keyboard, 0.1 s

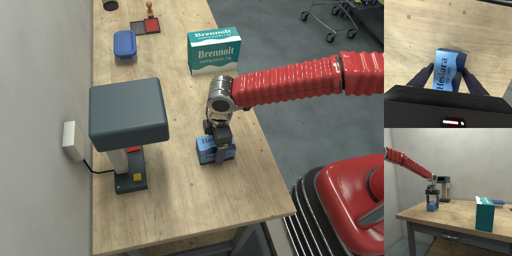R 79 804 479, 0 100 0, 21 0 -98, 91. Camera 837, 0 82 58, 100 0 0

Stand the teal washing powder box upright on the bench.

> a1 r21 w1
